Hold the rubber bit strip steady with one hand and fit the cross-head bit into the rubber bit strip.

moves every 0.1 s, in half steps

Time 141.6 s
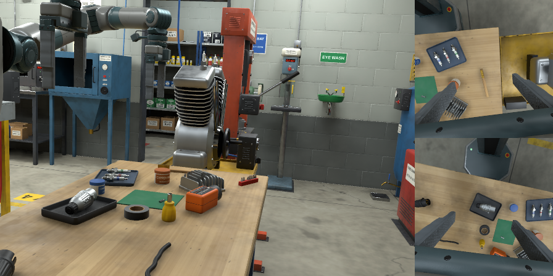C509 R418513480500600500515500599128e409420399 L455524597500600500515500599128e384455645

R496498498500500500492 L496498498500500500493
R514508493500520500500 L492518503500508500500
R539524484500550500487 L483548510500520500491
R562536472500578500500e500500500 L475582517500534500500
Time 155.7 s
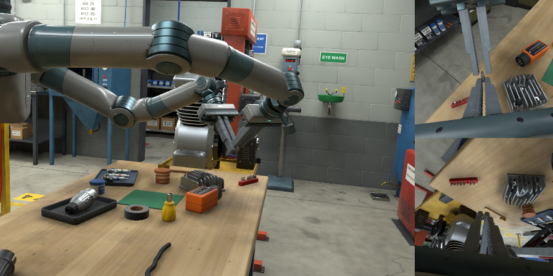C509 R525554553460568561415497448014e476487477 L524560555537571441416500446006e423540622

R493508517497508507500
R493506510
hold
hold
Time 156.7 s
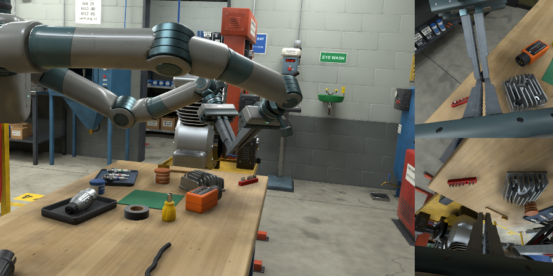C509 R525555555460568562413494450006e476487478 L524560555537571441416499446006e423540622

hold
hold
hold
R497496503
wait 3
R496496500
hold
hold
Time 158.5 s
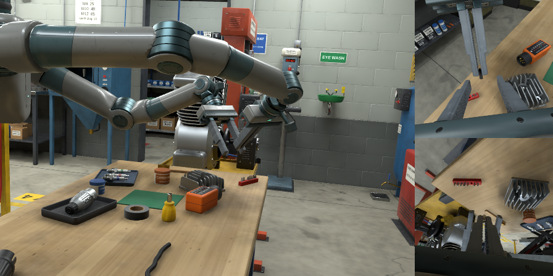C509 R527555555462573557420506440006e476486480 L524561556539570440417500445066e422542623

R520520515496436439500 L520518524492490492530
R518528519493434440500 L532524527491488492500
R515530520492432444500 L541526526489486491513
R514532519491430446500 L544528524488486488500
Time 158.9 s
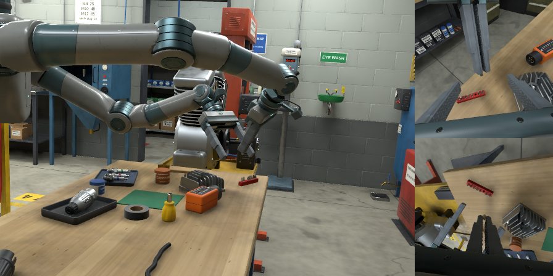C509 R530559557470585543453526416006e477483487 L529565560546565440420500440108e420546624

R511532520489426450500 L543528521488486488500
R512532518488424453500 L540530518488486488500
R509534519486422457500 L535530515488486488500
R508534517484422461500e502500566 L529530513489488491500
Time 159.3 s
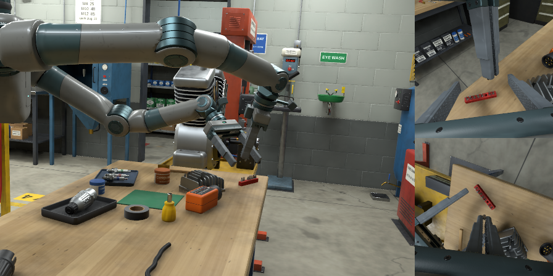C509 R533565560480594526500527404006e477482495 L536570563554558439425501434108e418549622

R504536515481420463500 L522530510491490492500
R504536511479420467500 L515528506492492492500
R502538510477420473500 L508526506492492492500
R501540507475418476500 L503524503493492495500
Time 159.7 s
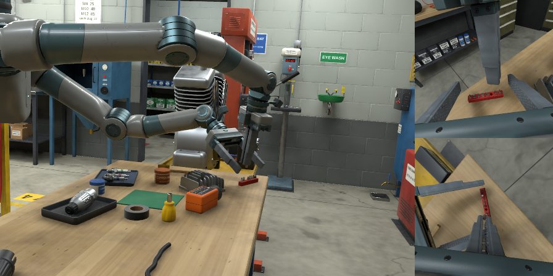C509 R534571562490599509547513412006e477481503 L540575564559553439428500430108e416552620

R500532504478432482500 L501518503495494496500
hold
R497506501493480495500
L496498500498500499500
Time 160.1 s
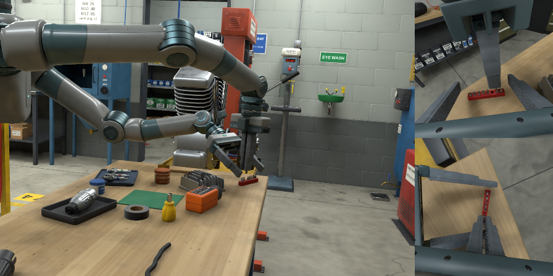C509 R534576563497600498570500429006e476482509 L540578565562550439430500429108e415554619

L496498500
hold
hold
hold
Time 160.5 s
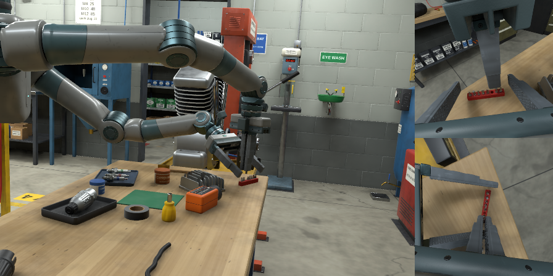C509 R534576563497600497572500430006e476482509 L540578565562550439430500429108e415554619

hold
hold
L497496503
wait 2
R496506500 L497512503500498500500
R496514498499502497500 L497528503500498500493
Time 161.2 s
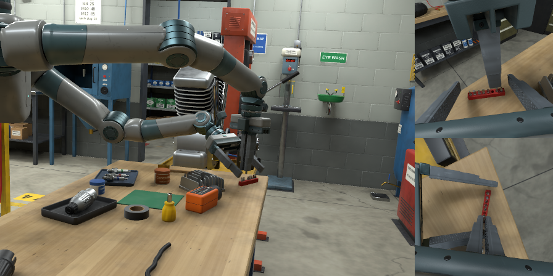C509 R534576563497600497572500430006e476482509 L540578565562550439430500429108e415555620

R496518498 L496536500
R496516498 L497532501500498500500
R496510500 L497520501
hold
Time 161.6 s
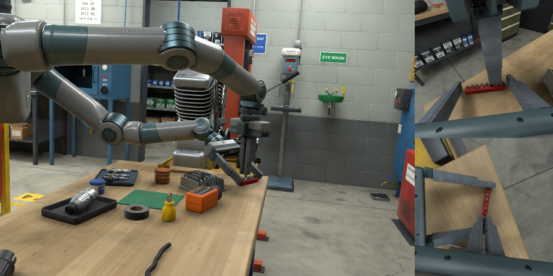C509 R534579563498600497571499430006e476484509 L540584565562550440431499428101e414556618

hold
L496498500500500500460
L496496500500500500460
R497498501 L496496500501500498460
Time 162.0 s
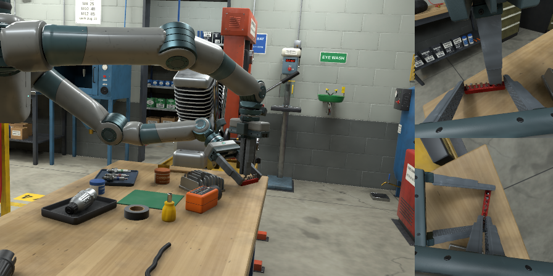C509 R534579563498600497571499430006e476484509 L540584565562550440431500428089e414556618

L496496500500500500490
L497496501500500500490
L497496501500500500490
hold
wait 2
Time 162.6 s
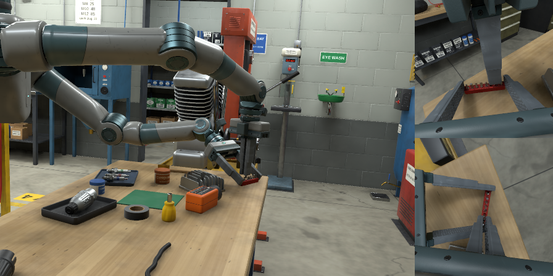C509 R534579563498600497571499430006e476484509 L540584565562550440431500428089e414556618

hold
R497502501
R497506501
R497508501
R497508501
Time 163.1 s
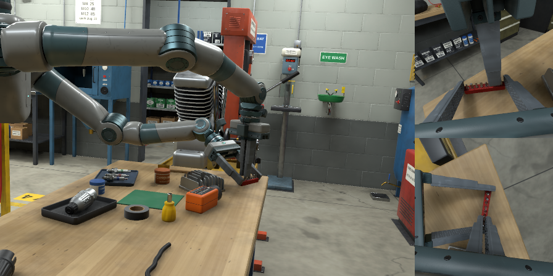C509 R535581563498600497571499430006e476485509 L540584565562550440431500428089e414556618

R497508501
R497508501
hold
hold
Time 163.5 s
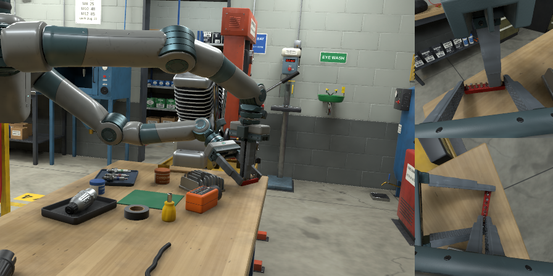C509 R535582563498600497571499430006e476486510 L540584565562550440431500428089e414556618

hold
hold
R496504500
R496508500
R496512500
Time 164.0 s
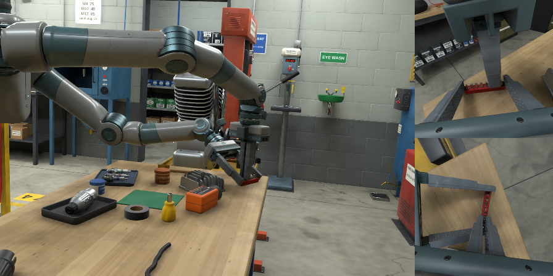C509 R535583563498600497571499430006e476486510 L540584565562550440431500428089e414556618

R496514500500500500514
R496510500500500500508
R497500501
R497490501 L495498502
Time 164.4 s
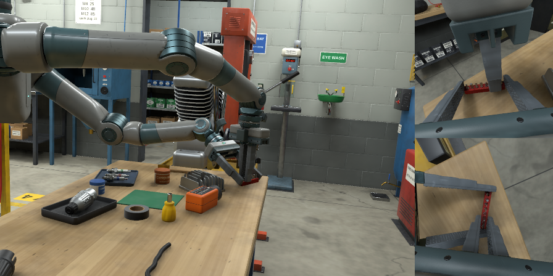C509 R535584563498600497571499430014e476487510 L540584565562550440431500428089e414556618

R496486500
R496474500
R498464499
R506466492
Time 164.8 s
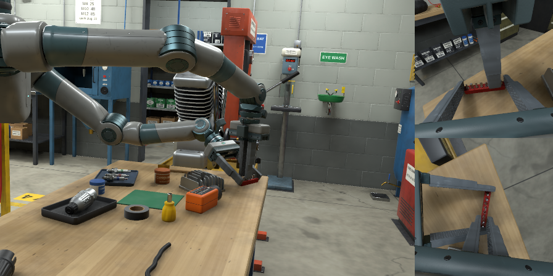C509 R535580563498600497571499430014e476485509 L540584565562550440431500428089e413556618

R511478485
R511496485
R507508490
R502518496
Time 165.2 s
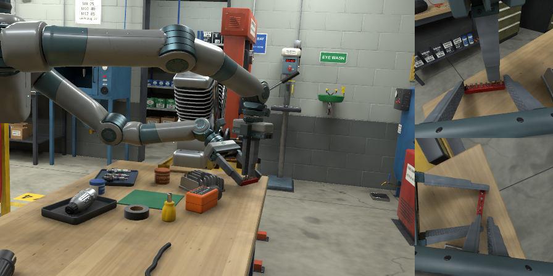C509 R537580561498600497571499430014e476485509 L540584565562550440431500428089e413556618

R498520499
R496520498
hold
R496520498
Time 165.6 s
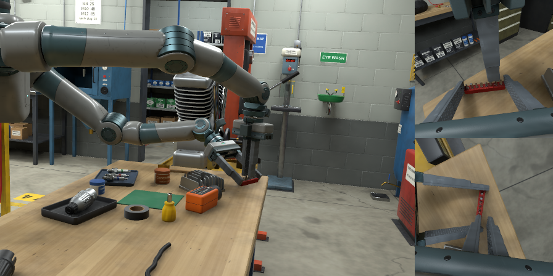C509 R537580561498600498571500430014e476486509 L540585565563550440431500428089e414556618

hold
hold
hold
R499482497
R502452496 L497496501500500500519
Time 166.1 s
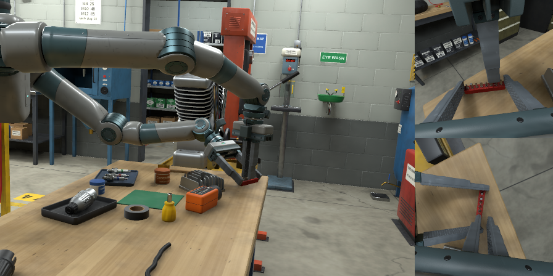C509 R537581561498600498571500430014e476487509 L540584565562550440431500428089e414556618

R507414490498500499500
R512390483
R520390474
R525404472 L496494500
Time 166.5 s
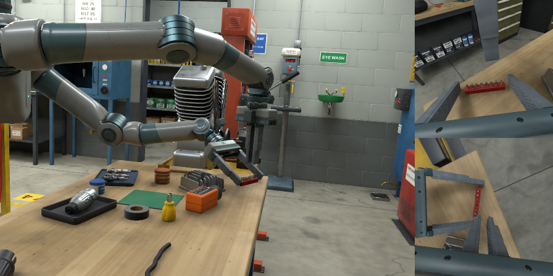C509 R539567558499600497571499430014e476479507 L540584565562550440431500428108e413556618

R520434478 L497478501
L497458501e510484511
R500486496 L497430501e514478517
L496414500
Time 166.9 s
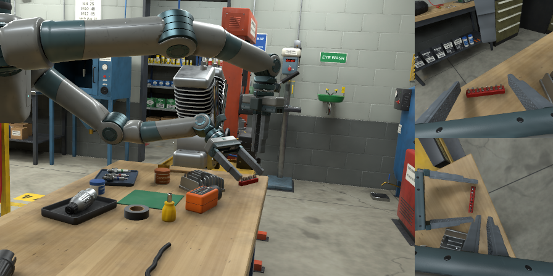C509 R542559555498600497571499430014e476476507 L540581565562550440431500428108e414555620

L497406501
L496414500
L497440501
L497466501
